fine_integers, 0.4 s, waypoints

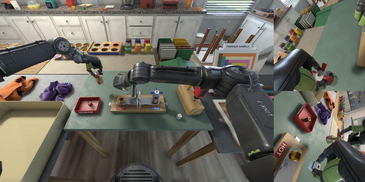R 502 70 963, 45 -10 -89, 19 98 -1, 5, tips 16 33 124, 16 60 125, 7 45 63, -10 43 56, -22 42 51. L 596 234 994, 1 0 -100, -71 70 -1, 11, tips 15 -28 124, 15 -63 125, 7 -45 63, -10 -43 56, -22 -41 51. Base. Head 0 48. Camera 103 2 1391, 67 0 -75, 0 -100 0
50234,7032,96269,2500,26573,-774,474,1572,3273,12419,1637,5960,12535,688,4535,6270,-989,4298,5568,-2175,4163,5074,59624,23384,99357,-12122,28947,-81,1077,1496,-2837,12406,1515,-6348,12521,682,-4480,6318,-1027,-4289,5560,-2213,-4144,5073,0,0,0,-16,8389

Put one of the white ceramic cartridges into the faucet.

48101,9161,92639,-148,26775,-8,0,1960,5994,11305,2063,3291,11271,688,4535,6259,-1002,4325,5557,-2136,4163,5067,59630,23324,99424,-12121,28945,-85,0,1601,-4613,11895,1809,-4575,11932,680,-4488,6319,-1061,-4238,5604,-2178,-4142,5066,4,-3,1,-18,8385
